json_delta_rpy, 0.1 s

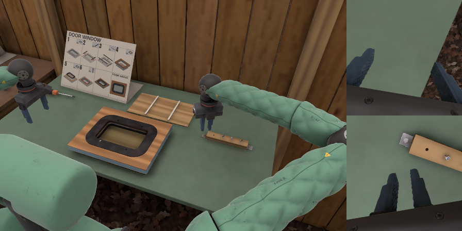R 696 -315 90, 0 0 -100, 34 -94 0, 20. L 641 396 122, 0 0 -100, -98 22 0, 88. Base. Camera -175 -299 870, 76 11 -64, 14 -99 1

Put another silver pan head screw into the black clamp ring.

{"right": {"position": {"x": 5.3, "y": -19.7, "z": -2.3}, "rotation": {"roll": 0.1, "pitch": 0.1, "yaw": 4.5}}, "left": {"position": {"x": 0.3, "y": -0.6, "z": 0.1}}}
